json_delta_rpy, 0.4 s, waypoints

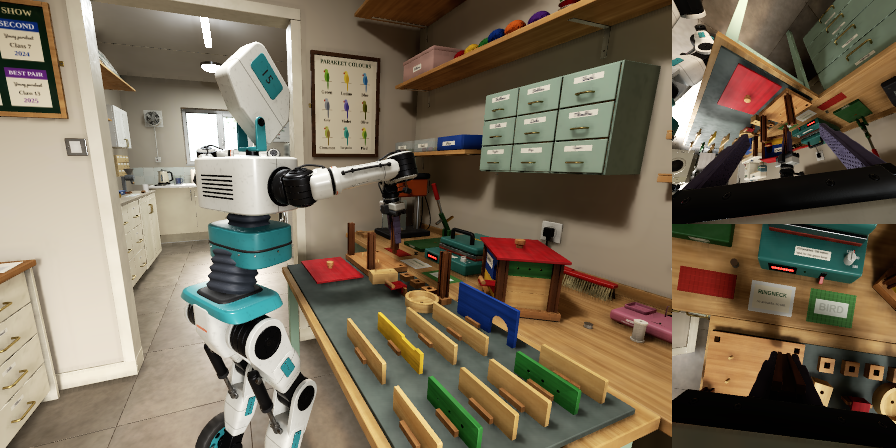R 570 -278 922, 14 -9 -99, -53 -85 0, 26. L 479 137 1095, 17 -71 -68, 97 23 0, 128. Base. Camera -559 -839 1240, 77 60 -20, 62 -79 0

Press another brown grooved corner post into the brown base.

{"right": {"position": {"x": 93.7, "y": 127.3, "z": -10.3}, "rotation": {"roll": 0.1, "pitch": -0.6, "yaw": 0.1}, "grip": 0.00}, "left": {"position": {"x": -0.1, "y": 0.1, "z": 0.0}, "rotation": {"roll": -0.1, "pitch": 0.0, "yaw": 0.0}}}
